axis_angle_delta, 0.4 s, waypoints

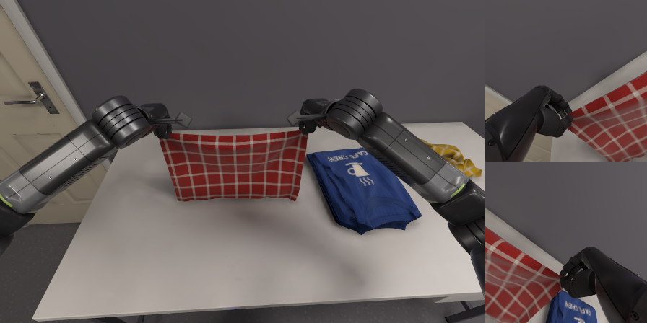R 574 -206 1105, 31 1 -95, 95 3 31, 0, tips 16 43 122, 21 57 125, 4 54 124, -13 51 122, -28 53 109. L 572 181 1105, 31 1 -95, -95 -4 -31, 0, tips 16 -44 122, 21 -59 125, 4 -58 125, -13 -54 122, -27 -55 110. Base. Head -3 45. Camera 74 -4 1486, 71 -4 -71, -5 -100 0

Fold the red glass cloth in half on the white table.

right position: 2.0 0.0 4.7; rotation: 0.06 -1.00 0.05 3.8; gripper: 0.0; thumb: 0.1 0.9 -0.3; index: -0.1 -0.8 -0.3; middle: 0.0 -0.1 -0.1; ring: 0.0 0.0 0.0; little: 0.0 0.0 0.0
left position: 2.1 0.0 4.7; rotation: 0.08 -1.00 0.06 3.9; thumb: 0.0 -0.7 -0.3; index: 0.0 0.7 -0.2; middle: 0.0 0.3 -0.1; ring: 0.0 0.0 0.0; little: 0.0 0.0 0.0
base: 0.0 0.0 0.0
